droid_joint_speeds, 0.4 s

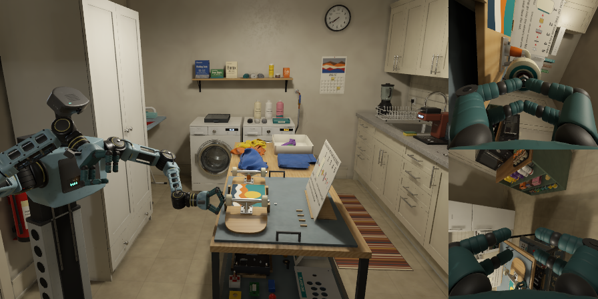R joints 111 59 -74 115 -109 87 33, 540 -228 392, 79 0 -61, -57 -36 -74, 30, tips 19 -23 109, 19 23 109, -19 23 109, -19 -23 109. L joints 53 57 -82 101 -32 -70 -59, 629 345 110, 92 38 0, -7 18 98, 3, tips 19 10 109, 19 -9 109, -19 -5 107, -19 6 107. Torso joints 690. Base. Camera 1278 -896 738, -45 85 -26, 89 46 -1

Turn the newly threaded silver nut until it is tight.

[0.00, 0.00, 0.00, 0.00, 0.00, 0.00, 0.00, 0.73, 0.000, 0.000, 0.000, 0.000, 0.000, 0.000, 0.000, 0.000, 0.000, 0.000, 0.000, 0.000, 0.28, -0.01, -0.44, -0.07, 0.05, -0.07, -1.84, 1.00, 0.000, 0.000, 0.000, 0.000, 0.002, -0.002, 0.000, 0.003, -0.003, 0.000, -0.003, -0.002, 0.000, 0.000, 0.000, 0.000]
